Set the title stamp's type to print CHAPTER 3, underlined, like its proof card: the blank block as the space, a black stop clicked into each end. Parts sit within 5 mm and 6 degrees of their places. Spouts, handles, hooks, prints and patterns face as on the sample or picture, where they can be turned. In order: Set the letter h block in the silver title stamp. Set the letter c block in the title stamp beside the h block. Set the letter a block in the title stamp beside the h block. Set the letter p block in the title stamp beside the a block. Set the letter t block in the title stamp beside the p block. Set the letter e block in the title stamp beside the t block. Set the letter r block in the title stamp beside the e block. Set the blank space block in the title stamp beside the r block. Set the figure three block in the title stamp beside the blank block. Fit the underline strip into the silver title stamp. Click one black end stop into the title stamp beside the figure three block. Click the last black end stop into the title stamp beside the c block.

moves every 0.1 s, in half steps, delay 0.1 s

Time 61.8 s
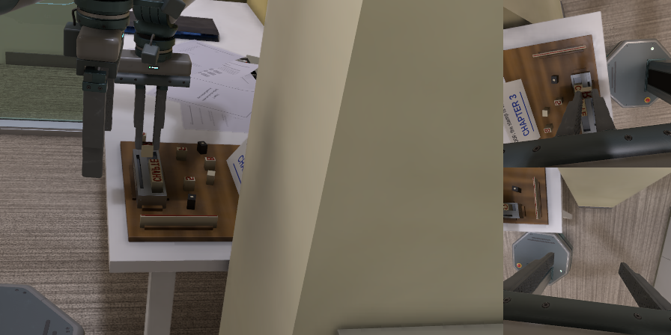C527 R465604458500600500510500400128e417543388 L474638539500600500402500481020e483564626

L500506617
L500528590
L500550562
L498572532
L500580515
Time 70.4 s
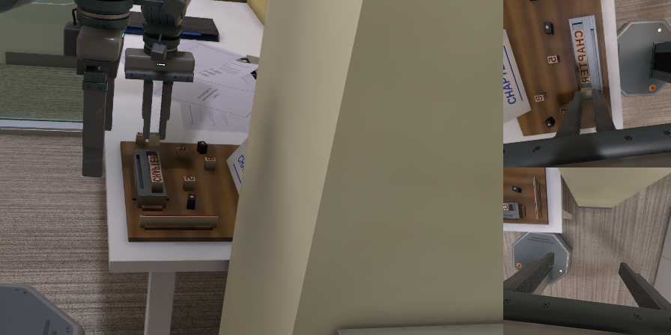C527 R465604458500600500510500400128e417542388 L473651564500600500402500480020e475570648

L499522502
hold
hold
hold
L497500501
L497502501
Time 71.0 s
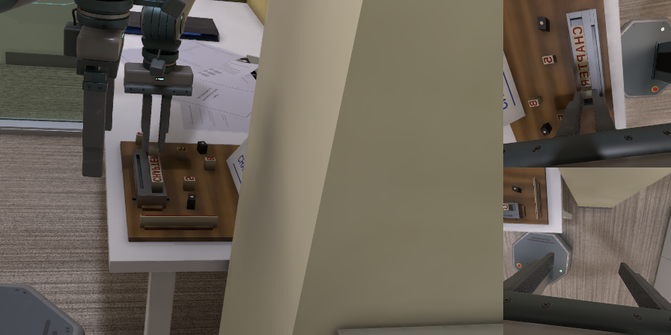C527 R465604458500600500510500400128e417542388 L474655564500600500402500480020e474572648

L498508499
L499512497
L499514497
L499514497
L498512499
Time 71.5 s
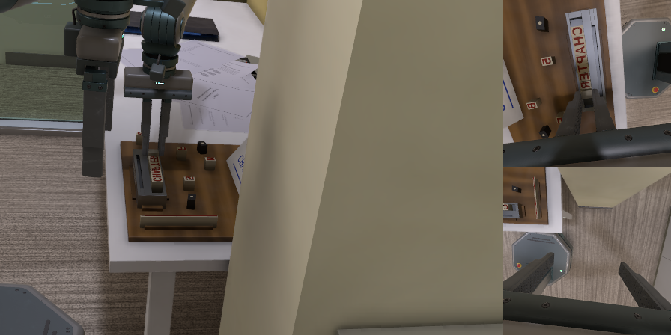C527 R465604458500600500510500400128e417542388 L474658563500600500402500480020e473574647

L498508499
L498504499
hold
hold
hold
L499500502500500500510
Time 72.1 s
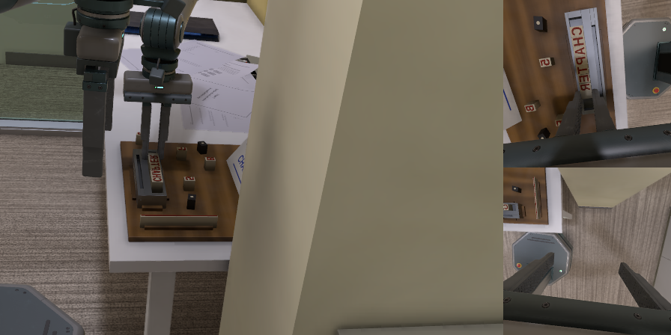C527 R465604458500600500510500400128e417542388 L474659563500600500402500480020e473574646

hold
hold
hold
L497490501
L497480501
L499460502
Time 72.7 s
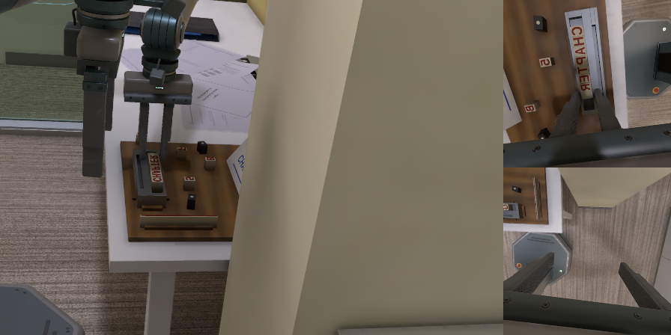C527 R465604458500600500510500400128e417542388 L474659563500600500402500480030e473574647

L498438504
L494434513500502500500
L489450528500506500500
L477474560500510500500e490470555
L467492595500516500500
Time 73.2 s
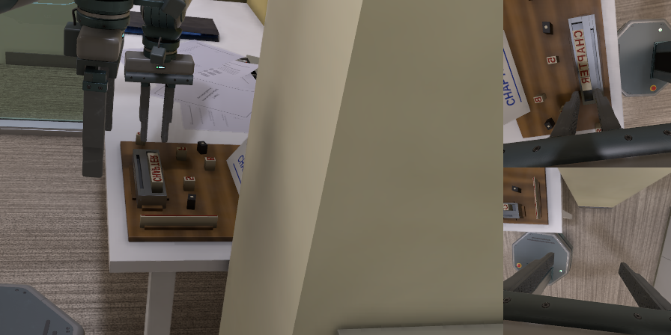C527 R465604458500600500510500400128e417542388 L473648566500600500402500482030e474568651

L458510619500518500500
L454530626500520500500
L460540605500516500500
L472538573502512501500
L486524540
